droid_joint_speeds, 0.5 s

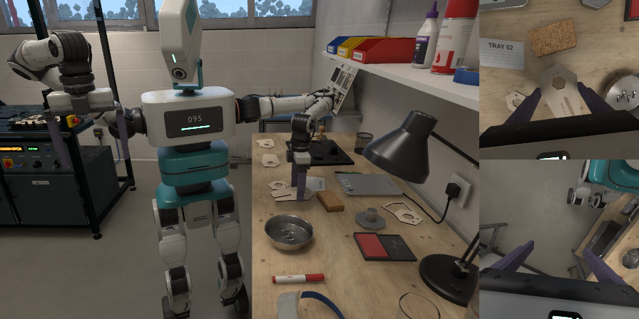R joints -14 137 37 99 -43 96 -147, 379 -295 307, 0 0 -100, 0 100 0, 128. L joints 113 82 -113 133 92 -88 -57, 317 324 46, 0 0 -100, 95 -31 1, 95. Torso joints 385. Base. Camera 1127 -169 592, -86 29 -41, 33 94 -2

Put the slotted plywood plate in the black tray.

[0.00, 0.00, 0.00, -0.01, 0.00, 0.01, -0.01, 0.00, 0.07, 1.03, 0.29, 0.10, -0.08, -0.52, -0.07, 0.34, -0.004, 0.000, 0.000, 0.000]
